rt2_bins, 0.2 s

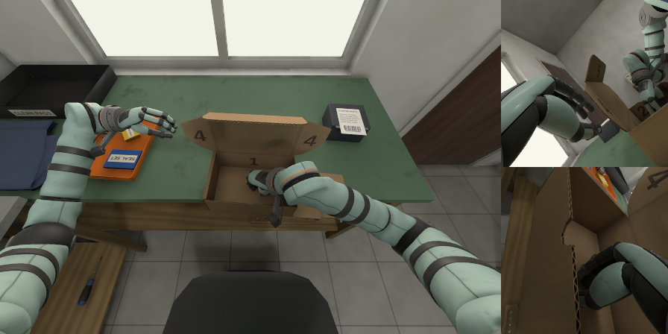R 408 -22 776, 7 -4 -100, 66 75 1, 16, tips 12 23 105, 18 52 105, 4 52 105. L 506 205 915, -3 -81 -59, 0 59 -81, 17, tips 12 -24 105, 18 -54 106, 3 -53 106. Base. Head 0 45. Camera 188 1 1262, 52 0 -85, 0 -100 0

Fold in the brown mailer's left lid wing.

0 128 128 128 128 128 128 232 128 129 128 128 128 128 128 128 128 139 127 118 139 135 129 242 128 125 127 128 130 127 128 130 127 128 128 128 128 128
